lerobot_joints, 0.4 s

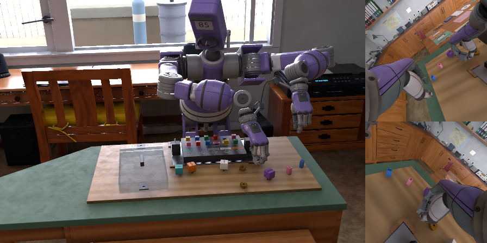R joints 127 8 -98 81 63 -64 64, 600 103 908, 0 -1 -100, 95 31 0, 23, tips 15 27 124, 24 64 125, 6 65 125, -10 41 59. L joints 151 70 -111 120 72 -68 55, 519 270 984, 0 0 -100, -100 -2 0, 9, tips 15 -29 125, 15 -64 125, 6 -43 74, -10 -40 66. Torso joints 349. Base. Camera 1840 -243 1633, -91 5 -41, 7 100 -2
{"right_j1.pos": 126.9, "right_j2.pos": 8.0, "right_j3.pos": -98.4, "right_j4.pos": 81.3, "right_j5.pos": 62.9, "right_j6.pos": -64.0, "right_j7.pos": 64.1, "right_grip.pos": 24, "right_thumb_x.pos": 15.2, "right_thumb_y.pos": 26.5, "right_thumb_z.pos": 123.9, "right_index_x.pos": 23.6, "right_index_y.pos": 64.3, "right_index_z.pos": 125.5, "right_middle_x.pos": 5.8, "right_middle_y.pos": 65.0, "right_middle_z.pos": 125.2, "right_ring_x.pos": -10.2, "right_ring_y.pos": 40.6, "right_ring_z.pos": 59.3, "left_j1.pos": 151.3, "left_j2.pos": 70.2, "left_j3.pos": -110.9, "left_j4.pos": 119.6, "left_j5.pos": 72.3, "left_j6.pos": -67.6, "left_j7.pos": 54.6, "left_grip.pos": 10, "left_thumb_x.pos": 14.7, "left_thumb_y.pos": -29.3, "left_thumb_z.pos": 124.8, "left_index_x.pos": 15.4, "left_index_y.pos": -64.4, "left_index_z.pos": 125.1, "left_middle_x.pos": 5.9, "left_middle_y.pos": -43.1, "left_middle_z.pos": 74.0, "left_ring_x.pos": -9.8, "left_ring_y.pos": -40.2, "left_ring_z.pos": 65.9, "t1.pos": 348.6, "forward.pos": 0.0, "left.pos": 0.0, "turn_left.pos": 0.0}

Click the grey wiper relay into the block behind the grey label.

{"right_j1.pos": 128.0, "right_j2.pos": 19.0, "right_j3.pos": -96.6, "right_j4.pos": 90.9, "right_j5.pos": 70.4, "right_j6.pos": -56.9, "right_j7.pos": 44.8, "right_grip.pos": 9, "right_thumb_x.pos": 17.1, "right_thumb_y.pos": 43.0, "right_thumb_z.pos": 119.5, "right_index_x.pos": 22.5, "right_index_y.pos": 55.3, "right_index_z.pos": 123.0, "right_middle_x.pos": 5.5, "right_middle_y.pos": 58.3, "right_middle_z.pos": 122.7, "right_ring_x.pos": -10.2, "right_ring_y.pos": 41.9, "right_ring_z.pos": 56.7, "left_j1.pos": 150.9, "left_j2.pos": 70.2, "left_j3.pos": -111.1, "left_j4.pos": 119.6, "left_j5.pos": 72.0, "left_j6.pos": -67.3, "left_j7.pos": 54.8, "left_grip.pos": 9, "left_thumb_x.pos": 14.6, "left_thumb_y.pos": -29.4, "left_thumb_z.pos": 124.7, "left_index_x.pos": 15.2, "left_index_y.pos": -64.1, "left_index_z.pos": 125.1, "left_middle_x.pos": 5.7, "left_middle_y.pos": -43.2, "left_middle_z.pos": 74.0, "left_ring_x.pos": -9.7, "left_ring_y.pos": -40.2, "left_ring_z.pos": 66.0, "t1.pos": 351.1, "forward.pos": 0.0, "left.pos": 0.0, "turn_left.pos": 0.0}
